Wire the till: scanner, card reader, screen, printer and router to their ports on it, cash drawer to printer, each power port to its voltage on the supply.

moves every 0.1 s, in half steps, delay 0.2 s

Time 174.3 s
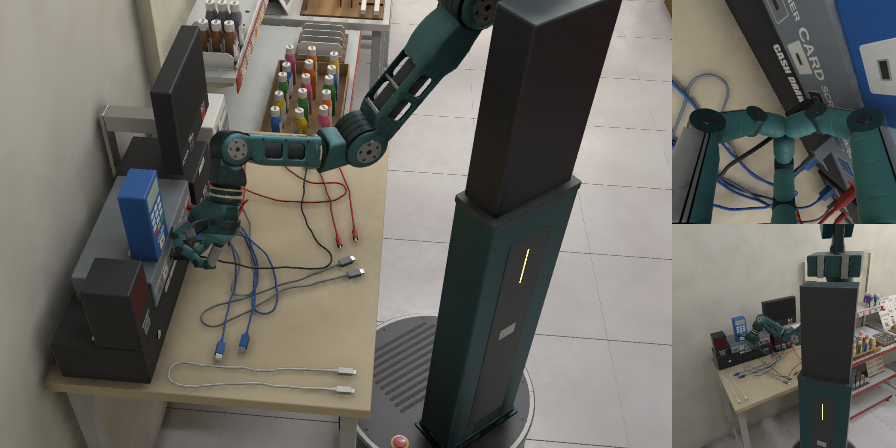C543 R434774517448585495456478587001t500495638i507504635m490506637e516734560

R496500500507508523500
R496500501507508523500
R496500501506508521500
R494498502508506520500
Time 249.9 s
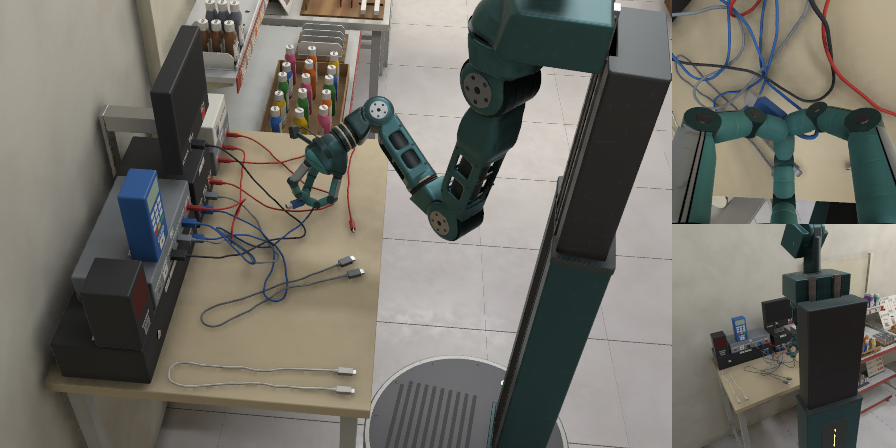C543 R488779568456587477578550539000t500494633i508505638m492505638e564763540

R488502632502546499500
R474504629502542499500
R458506622502538499500
R441506612502532499500
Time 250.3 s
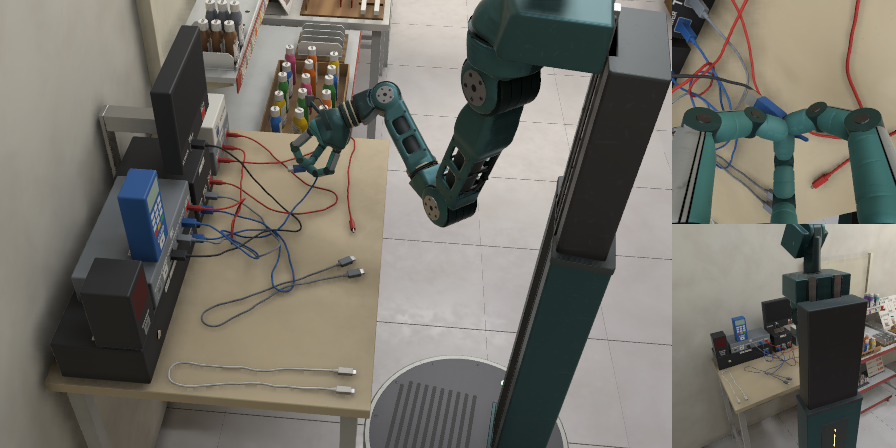C543 R487779595451587492586549511000t500494633i508505638m492505638e562762547

R429506597502528499500
R416506577502518499500
R412506559502510499500
R408504539503504501500
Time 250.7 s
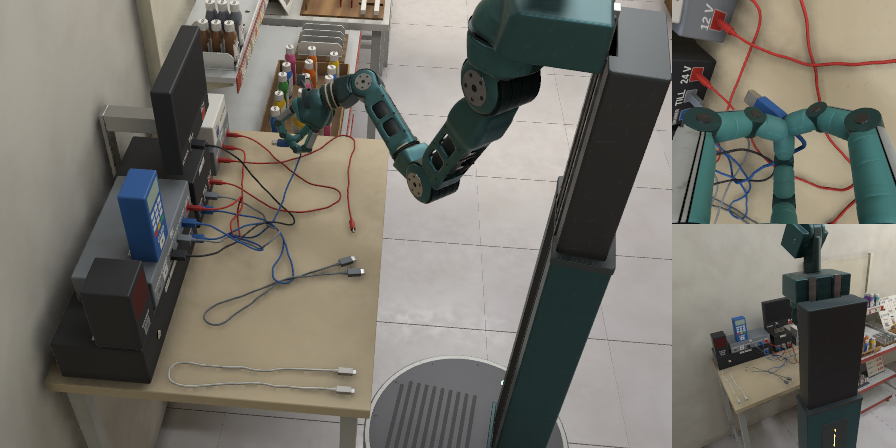C543 R476780618451587503587549492000t500494633i508505638m492505638e554757560

R411502525
R419502513t500513490
R429500507
R442500502
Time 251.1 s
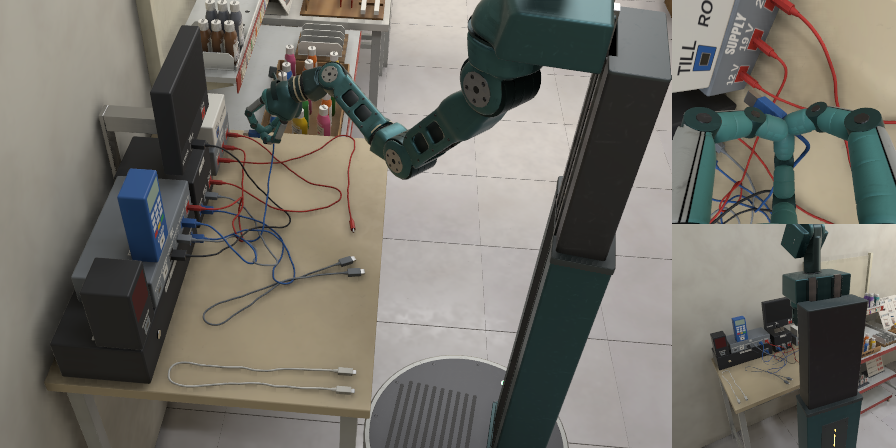C543 R458781626451587505587549490000t500495633i508505638m492505638e542749569

R455500501t500513489i473484471m527485471
R475500502t500510492i476486477m524486477
Rt500508493i478487480m521488480
hold
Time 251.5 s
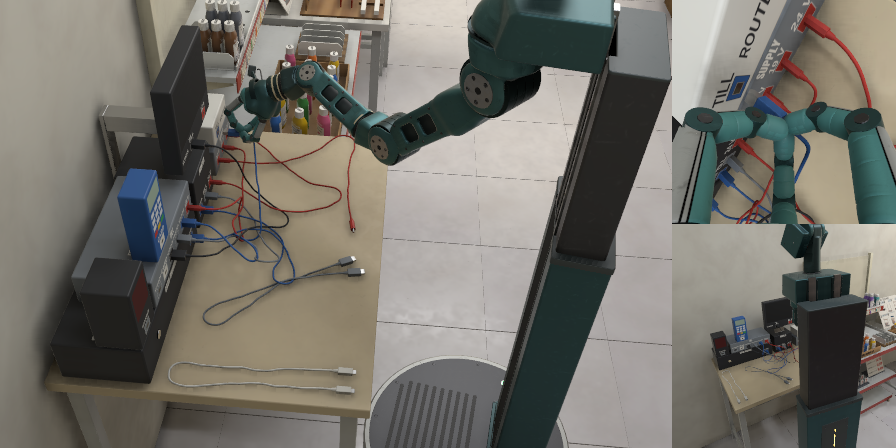C543 R447781627451587505587549490000t500495634i508505638m492505638e534743573

hold
hold
R499502496501502502500
R496502495501504504500
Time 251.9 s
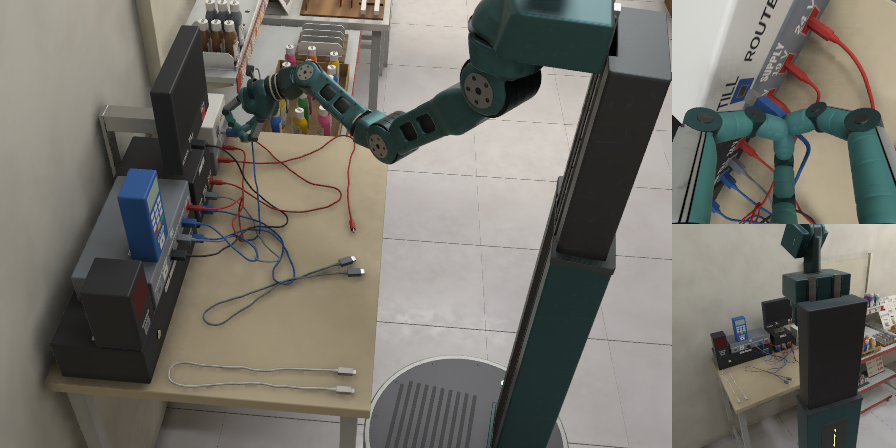C543 R447781627451587505587549490000t500494634i508505639m492505639e534742573

R494502496
R492498501
R492498501
R492500501
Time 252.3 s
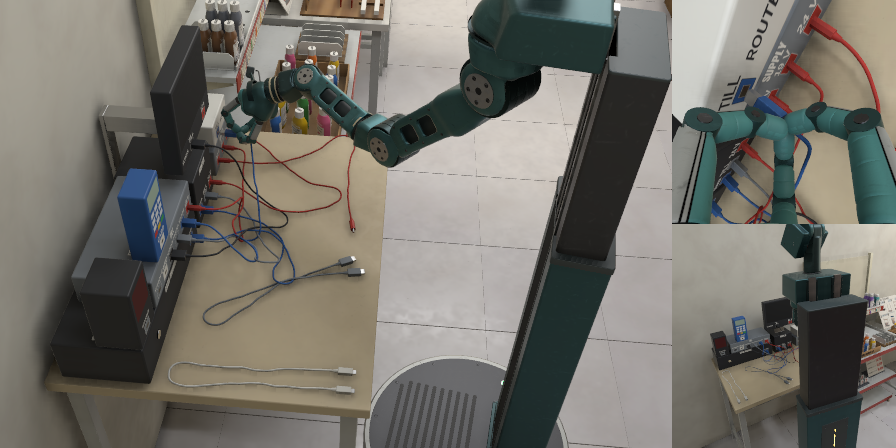C543 R446781627450586506586551489000t500494634i508505639m492505639e534743572

R494500500
R494498500
hold
Rt500510492i477487478m523487478
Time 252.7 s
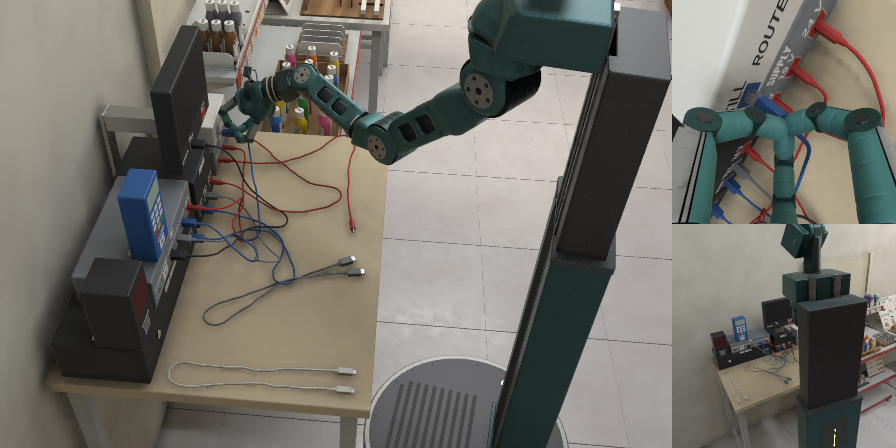C543 R444781627450586506586550489000t500494634i508505639m492505639e533742573

Rt500511491i475486475m524486476
Rt500512490i474485474m525485474
Rt500513488i472484470m527484471
R498498501503498507500
R500498500502498516500
R500498500503498523500
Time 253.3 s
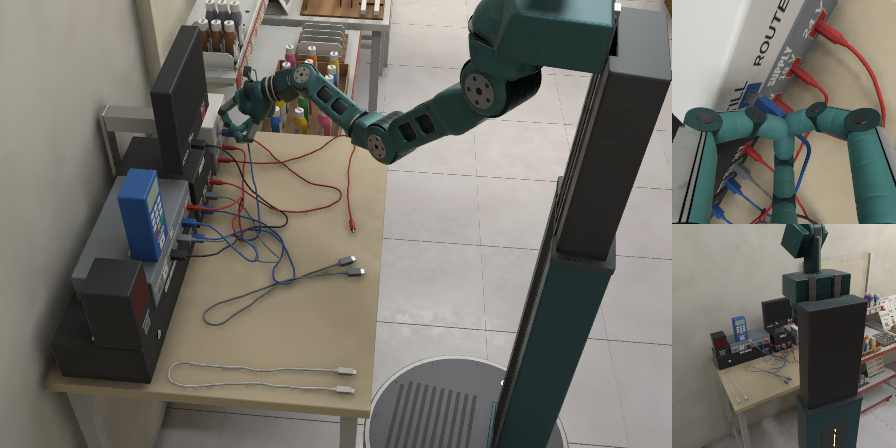C543 R444781627450586506586550489000t500495634i508505639m492505639e533742573

R500498500503498523500t500513488
R500498500504496522500
R500498500504496522500
R500498500503496523500
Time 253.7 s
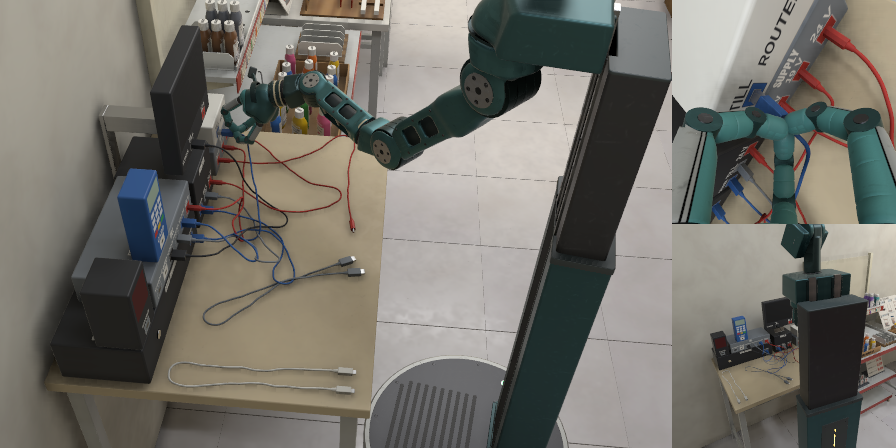C543 R444781627439579507578561492000t500495634i508505639m492505639e536745571

R498500501502498521500t500514488
R494500500501498514500
R491500499
R485498500t500514487
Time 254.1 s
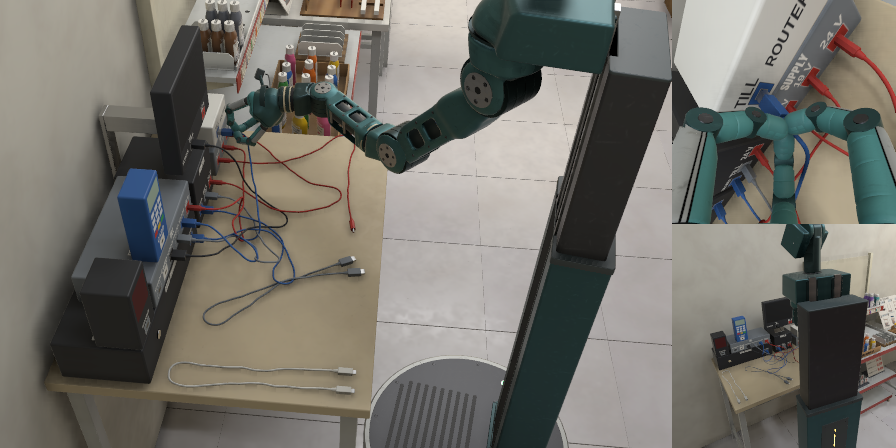C543 R444780627428569508569573495000t500495634i508505639m492505639e539747571

R480498499
R478496500
R474496500
R471496499
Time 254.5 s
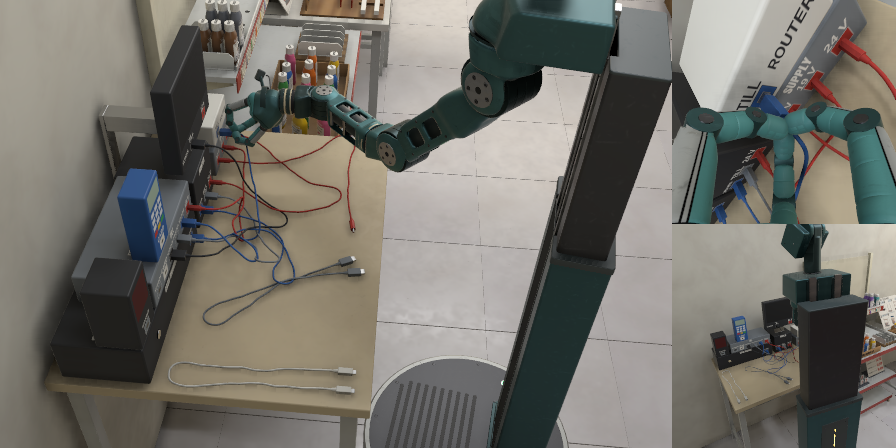C543 R443780627426567508567574495000t500495634i508505639m492505639e538746572

R470496499
R471496499
R473492498
R474494500
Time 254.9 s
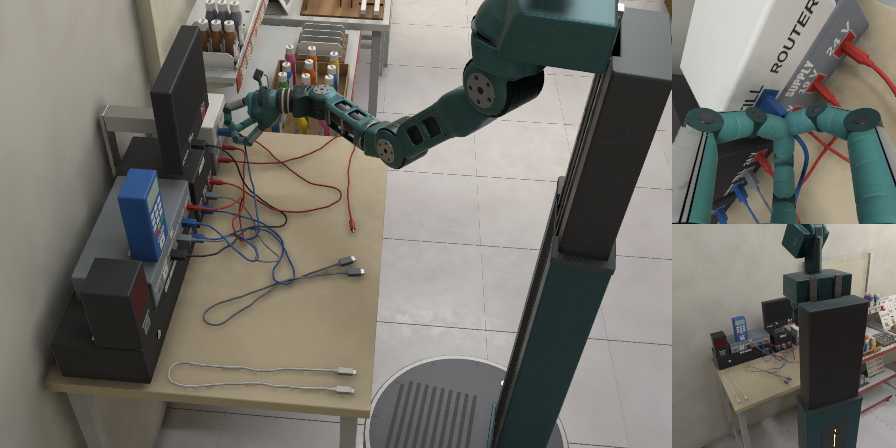C543 R442781628426567507567574495000t500495634i508505639m492505639e537745572

R477494501
R485496500
R493498499
R499500498
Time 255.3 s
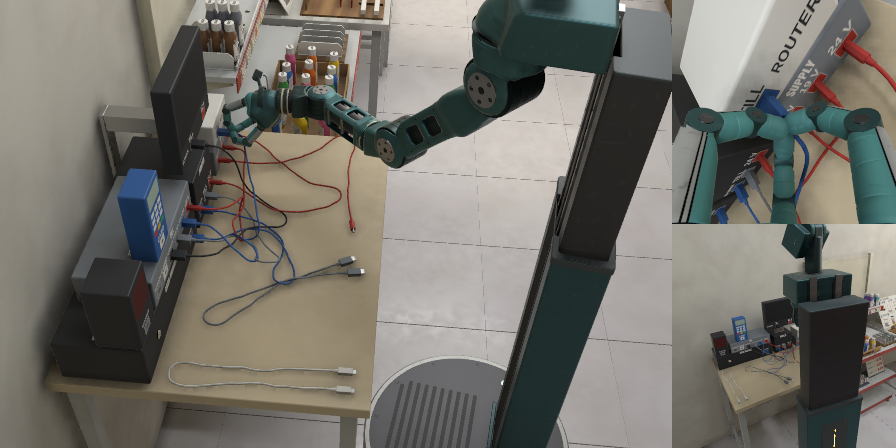C543 R441781627426567507567574495000t500495634i508505639m492505639e536744572

R501500497
hold
R499500498m528484470
hold
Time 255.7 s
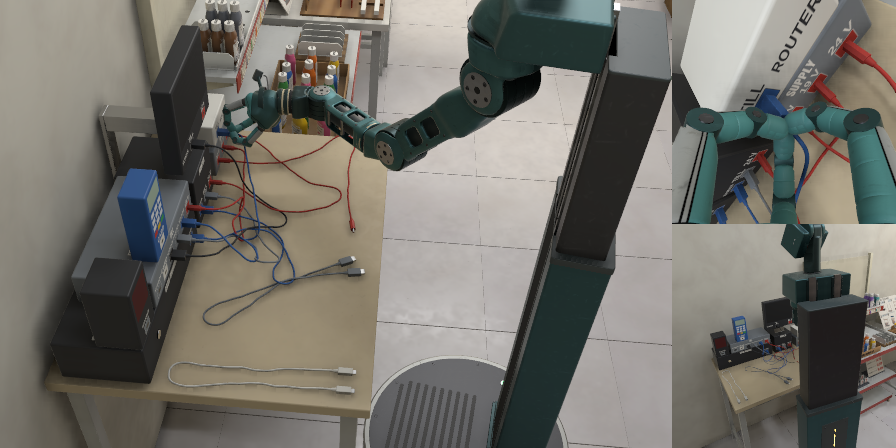C543 R442781627426567508566575496000t500495635i508505639m492505639e538745572

hold
Rt500512489i474485474m525485474
R500500500t500502495i486492486m513492486
Rt500491501i502501495m498501495
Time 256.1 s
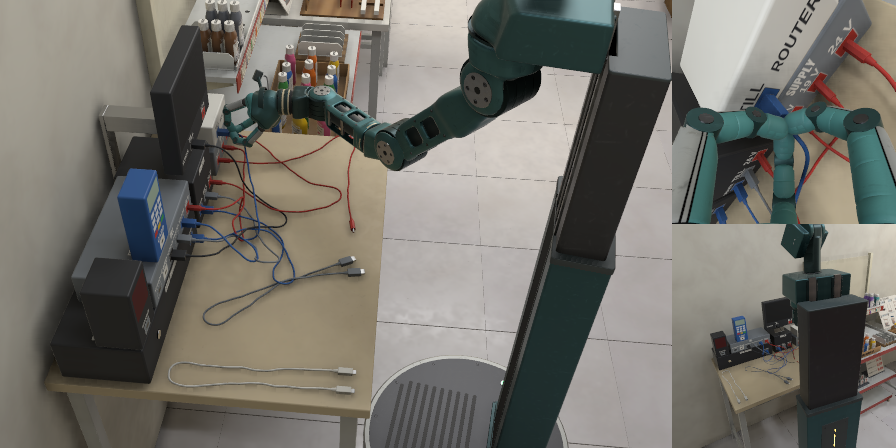C543 R442781627426567507566575496000t500495635i508505639m492505639e538745572

R501500497t500487503i508505498m492504498
Rt500489503i509505498m491505498
R504500499
Ri503502501m497502501
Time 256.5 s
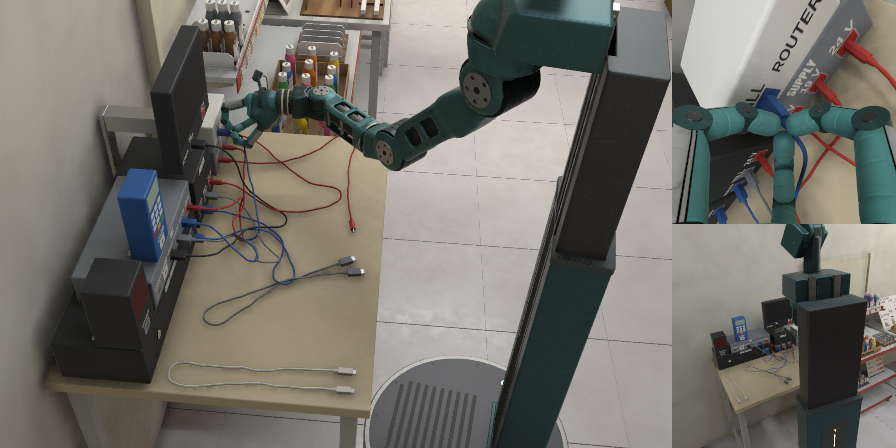C543 R442781627426567507566575496011t500485636i512507636m488507636e538745572

Ri500500501m500500501
hold
R500500500
R502498499
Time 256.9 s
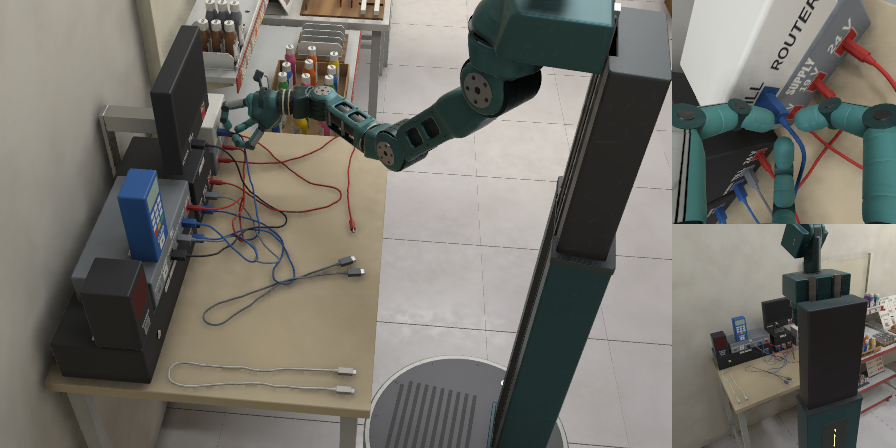C543 R442781627426567507566575496021t500482637i516509637m483510637e538746572

R504498500
R506496500
R508492499
R514484499
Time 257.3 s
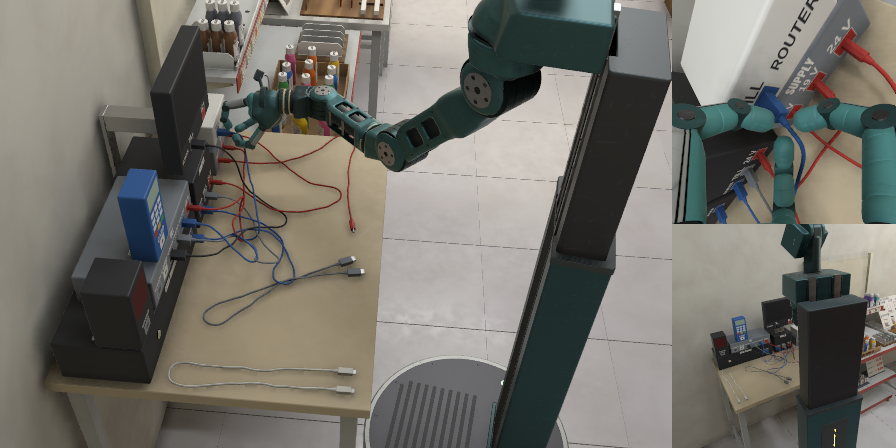C543 R442780627426567507566575496020t500482637i516509637m484509637e538746571

R525472497
R535466497
R546472497
R540482497
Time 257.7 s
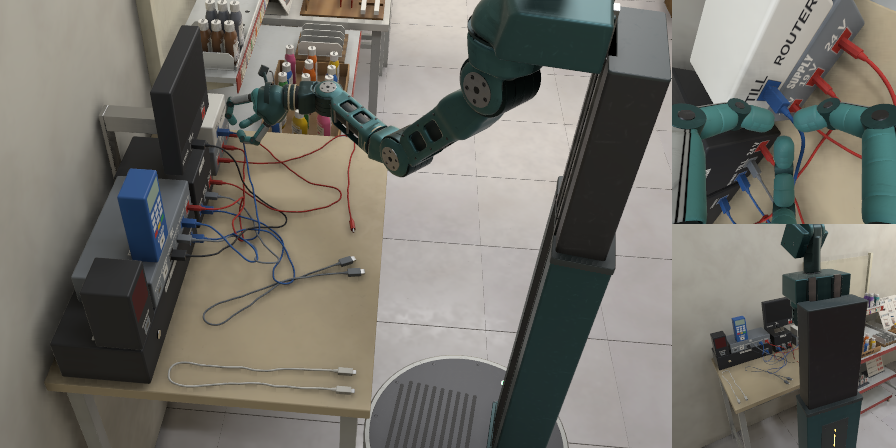C543 R446776626426567507567575496020t500482637i516509637m484509637e540748570

hold
hold
R498500501
hold
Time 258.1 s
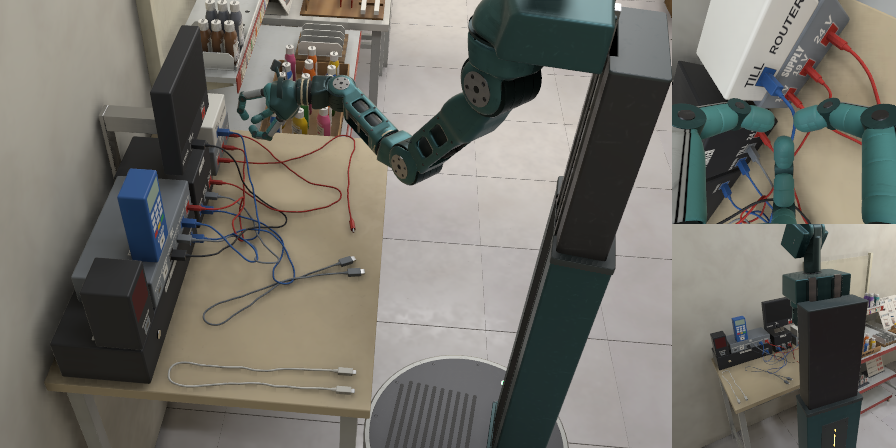C543 R453773626426567507567575496020t500482637i516509637m484509637e545751567

R500496500
R500486500e500488500
R500474500e500474500
R500460500e500462500
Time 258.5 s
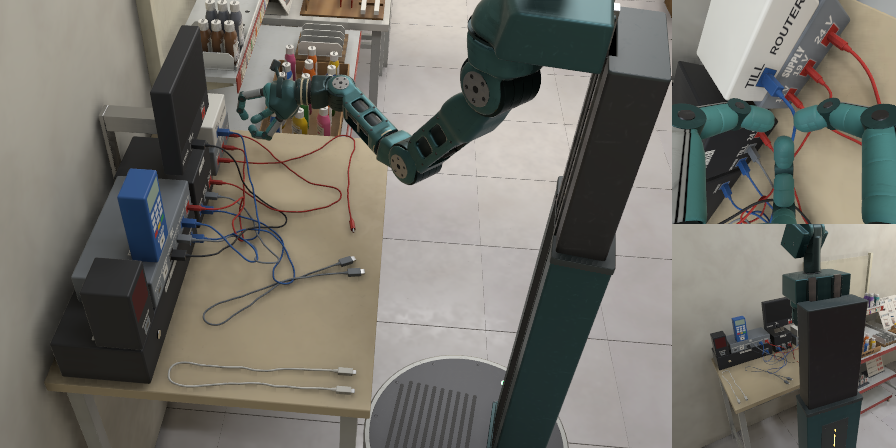C543 R452773626426567507567575496020t500482637i516509637m484509637e545751567

R500452500e500458500
R500446500e500456500
R500452500e500456500
R499458498e499458498
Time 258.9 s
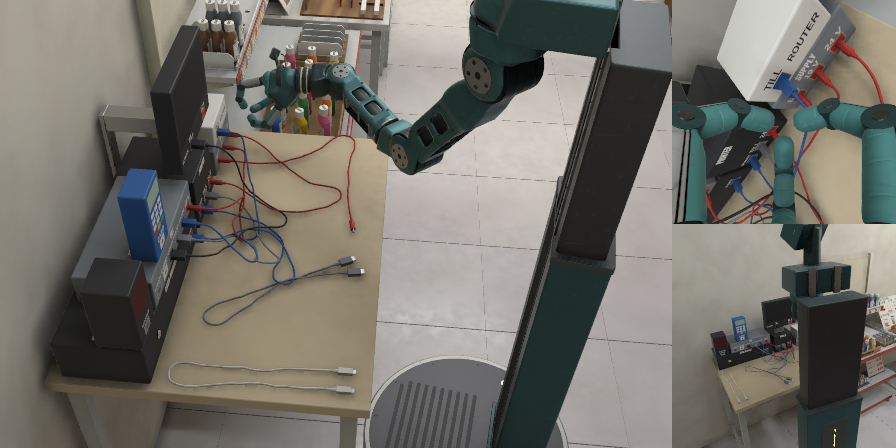C543 R452764626426567507567575496020t500482637i516509637m484509637e545744567

R499458498e499458498
R500456500e500458500
R500460500e500458500
R500460500e500458500
